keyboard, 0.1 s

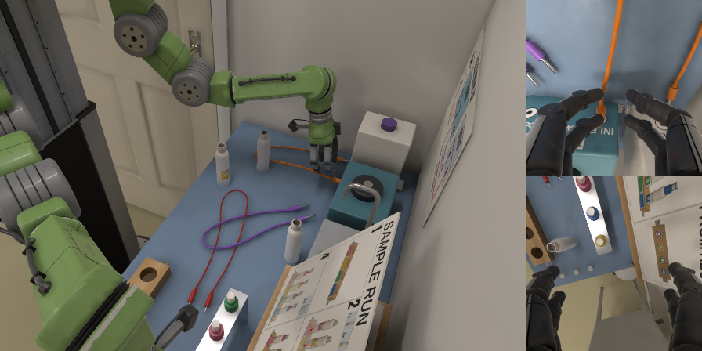R -116 590 158, 6 100 1, 80 -4 -60, 126, tips 18 -74 147, 18 74 147, -18 74 147, -18 -74 147. L 203 783 825, 22 97 -9, 33 1 94, 25, tips 19 21 146, 18 -20 147, -18 -21 147, -18 20 146. Base. Camera 867, 2 71 70, 100 -3 0

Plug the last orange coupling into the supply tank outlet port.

L> d4 f2 w6 k1 q1 l3
